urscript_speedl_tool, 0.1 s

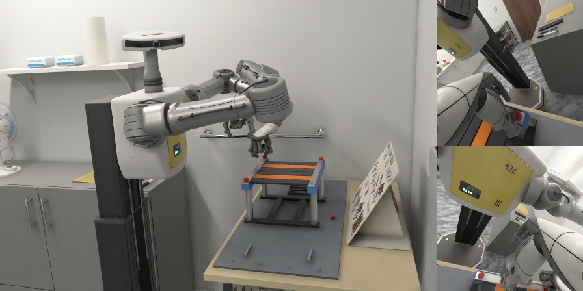R 53 335 1555, 0 100 0, -84 0 55, 39, tips 13 13 128, 16 89 130, 7 47 80, -11 43 71. L 155 492 1828, 2 100 2, 89 -3 45, 14, tips 17 -30 119, 17 -74 123, 7 -47 80, -11 -44 71. Base. Camera 687, -1 23 97, 100 6 0

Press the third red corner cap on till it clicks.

speedl(in_tool([-0.004, -0.002, 0.001, 0.00, 0.00, 0.00]), a=5) # right
rq_move(159) # right
set_thumb([0.000, 0.000, 0.000]) # right
set_index([0.000, 0.000, 0.000]) # right
set_middle([0.000, 0.000, 0.000]) # right
set_ring([0.000, 0.000, 0.000]) # right
speedl(in_tool([0.000, 0.000, -0.061, 0.00, 0.00, 0.00]), a=5) # left
rq_move(206) # left
set_thumb([0.000, 0.000, 0.000]) # left
set_index([0.000, 0.000, 0.000]) # left
set_middle([0.000, 0.000, 0.000]) # left
set_ring([0.000, 0.000, 0.000]) # left
set_base([0.000, 0.000, 0.00])
